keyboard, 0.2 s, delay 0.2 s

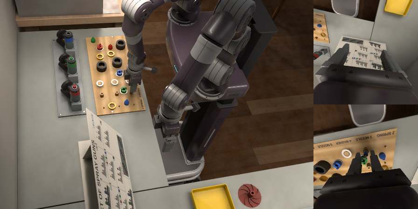R 71 1261 942, 0 100 0, 23 0 -97, 28. L 165 958 526, 0 100 0, 23 0 -97, 94. Base. Camera 1315, 12 82 56, 99 -15 0

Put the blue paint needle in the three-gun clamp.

R> f3
